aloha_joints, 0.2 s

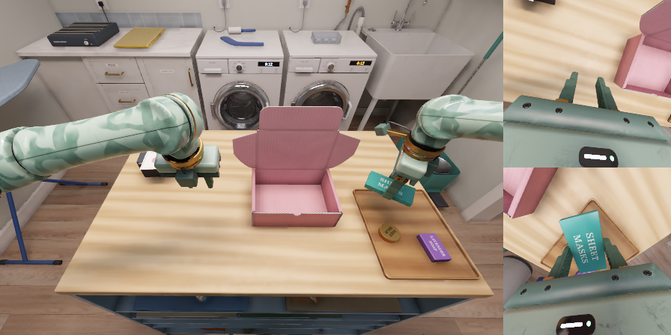R joints 109 57 -124 96 118 -79 3, 479 -359 113, 1 0 -100, 82 -57 1, 57. L joints 80 34 -78 117 105 -118 118, 447 117 167, 26 0 -97, 0 -100 0, 34. Torso joints 378. Base. Head 0 47. Camera 132 0 555, 68 0 -73, 0 -100 0
[1.392, 0.600, -1.366, 2.042, 1.826, -2.051, 2.062, 0.31, 1.906, 0.991, -2.164, 1.669, 2.056, -1.379, 0.044, 0.52, 0.378, 0.000, 0.000, 0.000, -0.001, 0.821]

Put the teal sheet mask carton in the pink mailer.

[1.395, 0.600, -1.365, 2.043, 1.830, -2.052, 2.063, 0.31, 1.908, 0.915, -2.154, 1.707, 2.058, -1.371, 0.560, 0.50, 0.377, 0.000, 0.000, 0.000, -0.001, 0.821]
